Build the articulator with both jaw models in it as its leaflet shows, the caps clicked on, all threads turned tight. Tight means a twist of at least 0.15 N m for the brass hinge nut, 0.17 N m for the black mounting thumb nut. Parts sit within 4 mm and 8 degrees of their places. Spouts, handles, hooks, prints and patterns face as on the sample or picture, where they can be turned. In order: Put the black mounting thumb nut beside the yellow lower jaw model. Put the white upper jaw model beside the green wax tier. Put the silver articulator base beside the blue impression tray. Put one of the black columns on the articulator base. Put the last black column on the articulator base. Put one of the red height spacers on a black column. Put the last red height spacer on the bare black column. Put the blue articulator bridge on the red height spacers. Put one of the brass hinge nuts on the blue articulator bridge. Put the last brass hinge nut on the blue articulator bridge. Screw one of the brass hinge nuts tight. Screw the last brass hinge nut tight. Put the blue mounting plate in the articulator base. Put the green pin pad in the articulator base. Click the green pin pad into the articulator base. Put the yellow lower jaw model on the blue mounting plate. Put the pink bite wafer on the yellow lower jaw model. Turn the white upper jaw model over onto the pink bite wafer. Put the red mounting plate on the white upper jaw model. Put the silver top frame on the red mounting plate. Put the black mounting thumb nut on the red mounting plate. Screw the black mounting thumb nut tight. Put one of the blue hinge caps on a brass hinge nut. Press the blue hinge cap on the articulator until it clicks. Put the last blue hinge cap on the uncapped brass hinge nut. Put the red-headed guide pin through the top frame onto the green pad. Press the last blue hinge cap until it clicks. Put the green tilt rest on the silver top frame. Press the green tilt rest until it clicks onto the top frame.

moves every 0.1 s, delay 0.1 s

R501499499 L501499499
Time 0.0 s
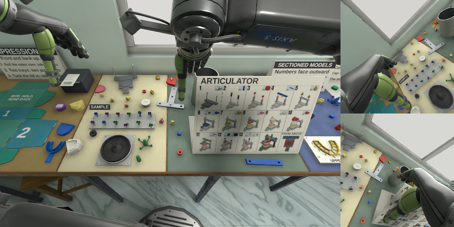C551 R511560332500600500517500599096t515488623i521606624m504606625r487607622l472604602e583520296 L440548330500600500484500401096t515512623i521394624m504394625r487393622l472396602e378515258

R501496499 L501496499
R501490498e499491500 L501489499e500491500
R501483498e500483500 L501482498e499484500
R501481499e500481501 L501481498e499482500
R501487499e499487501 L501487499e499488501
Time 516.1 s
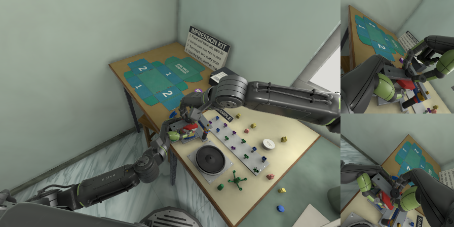C551 R519606336500600500443500582020t514529624i524564625m506564625r491540562l479540556e605554289 L515619335588522542543500410028t515482624i514425625m506455563r490457556l478458551e415617263

R499499499500549500500r499501499
R499499500500550499500i500498500m500498500l500501500e463504522
R499499500499550499500
R499498499499551499500t502506499e453497521
R499499499499551499500t502505499e454480519
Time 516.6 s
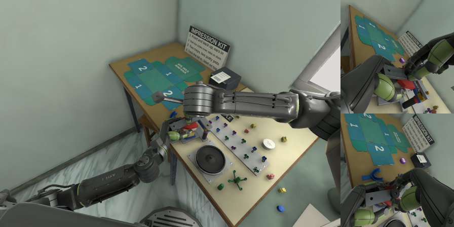C551 R518606336499600500539501592020t514528624i524564626m506564626r490541560l479541555e585556301 L515619335588522542543500410028t515482624i514424625m506455563r490457556l478458551e416617263

R499499499500540498500t501502500i500499500m500499500e462472514
R500498499500519498500t500499500i500499500m500499500e479479507
R501498499499495499500t500498500i500502500m500502500e500481500
R501499498499471500500t500496500i500504500m500504500e520482494
R502499498499456500500
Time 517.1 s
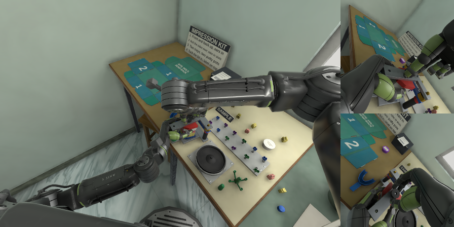C551 R518606336500600500560500580023t514527624i524565626m506565626r490541560l479541555e576546304 L515619335588522542543500410028t515482624i514424625m506455563r490457556l478458551e416617263

R502500498500450500500t500498500i500503500m500503500
R501500498500450501500r500500502l500500502
R501499498500450501500t501500500r500499503
R501499499500452500500 Lt499472493
R501499500500456500500r500499503l500500502
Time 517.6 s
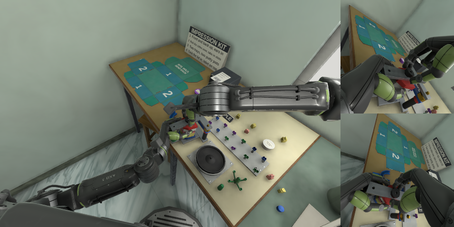C551 R518607336501600500472500596029t514524624i524568626m506568626r490540563l478541556e597544295 L515620335588522542543501410028t515482624i514424625m506455563r490457556l478458551e416617263

R501499500499459501500r500500502
R501499500499463501500t500501500r500500502e510493492
R501498500500466501500l500499501
R500498500501467501500
R500498501501466501500e499522502
